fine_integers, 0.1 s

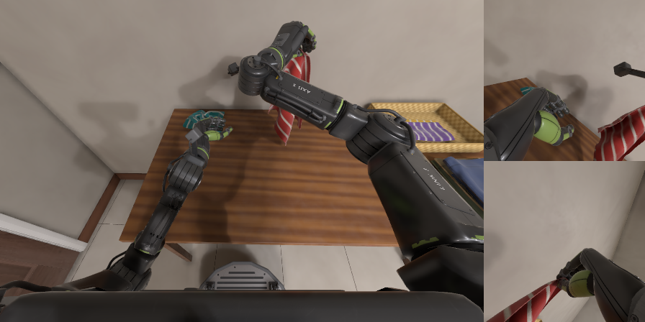R 657 -167 1155, 54 -70 -47, 53 -15 83, 0, tips 15 41 125, 22 51 126, 4 50 125, -12 46 122, -28 49 109. L 529 53 983, 64 -73 -25, -76 -64 -8, 22, tips 15 -29 124, 21 -65 125, 4 -66 125, -13 -66 122, -28 -67 109. Base. Head 0 52. Camera 98 0 1353, 62 0 -79, 0 -100 0
65708,-16714,115523,18150,9787,1956,0,1494,4120,12484,2235,5121,12588,382,4967,12548,-1204,4645,12184,-2794,4863,10941,52919,5315,98337,19412,-9798,15680,2162,1526,-2870,12423,2076,-6509,12526,386,-6555,12524,-1272,-6572,12173,-2761,-6745,10906,0,0,0,0,9060

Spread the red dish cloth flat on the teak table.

65706,-16708,115528,18150,9786,1956,0,1662,5945,11756,2009,3909,12082,399,4420,12262,-1202,4640,12185,-2783,4945,10940,52915,5307,98343,19411,-9797,15679,2214,1528,-2851,12455,2046,-6528,12531,384,-6520,12511,-1269,-6601,12222,-2808,-6763,10930,-1,13,0,19,9049
